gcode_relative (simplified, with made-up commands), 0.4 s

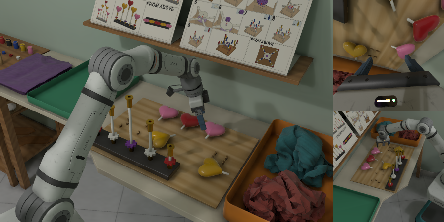R 710 77 915, 23 -21 -95, 67 75 0, 93. Base. Camera -91 -639 1685, 54 62 -57, 77 -64 2

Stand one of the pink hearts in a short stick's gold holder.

G91 G1 X66.4 Y21.3 Z-45.9 A-1.2 B-1.4 C9.9 S93.3
